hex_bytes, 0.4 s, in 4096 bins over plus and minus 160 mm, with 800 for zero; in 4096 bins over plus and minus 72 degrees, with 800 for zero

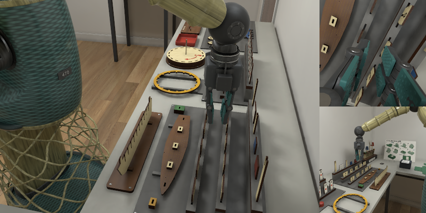R 141 441 621, -1 100 1, 100 1 -8, 22. Base. Camera 591, -1 56 83, 100 1 0

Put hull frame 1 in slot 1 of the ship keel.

7D2958B0B8048078BFCD6800800800
